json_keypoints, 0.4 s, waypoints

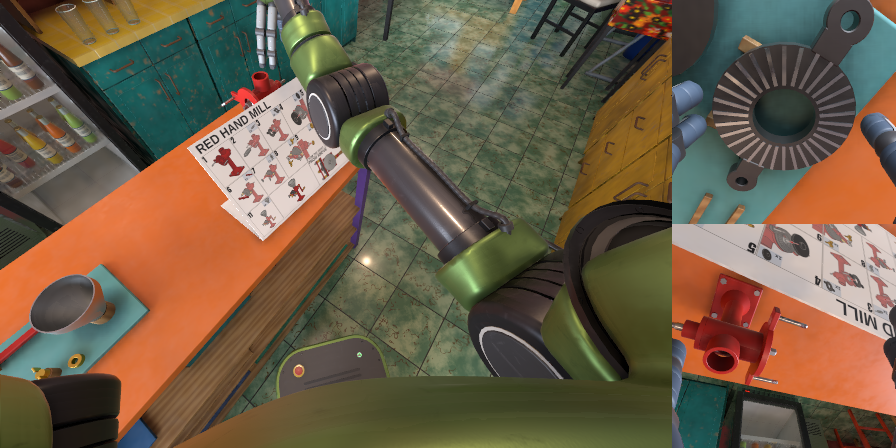R 779 -28 351, -9 9 -99, -93 35 11, 126, tips 0 -75 146, 12 74 147, -12 74 147. L 47 970 38, 0 0 -100, 40 92 0, 102, tips 0 60 145, 12 -59 146, -12 -59 146. Base. Camera 99 -11 673, 49 -12 -86, -23 -97 0
{"right": {"points": [789.8, -39.6, 470.0, 847.4, -53.9, 342.6, 711.4, -3.0, 359.3], "thumb": [0.0, -74.9, 145.6], "index": [11.5, 73.6, 146.7], "middle": [-11.5, 73.6, 146.7]}, "left": {"points": [46.8, 970.0, 158.4, 71.5, 1025.7, 38.4, 22.9, 914.1, 38.3], "thumb": [0.0, 60.0, 145.3], "index": [11.5, -58.8, 146.5], "middle": [-11.5, -58.9, 146.5]}, "base": [0.0, 0.0, 0.000]}

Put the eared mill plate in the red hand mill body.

{"left": {"points": [46.9, 969.9, 158.3, 69.1, 1020.0, 38.3, 25.6, 919.8, 38.2], "thumb": [0.0, 52.9, 145.3], "index": [11.5, -52.9, 146.4], "middle": [-11.5, -51.9, 146.4]}, "base": [-0.1, 0.0, 0.000]}
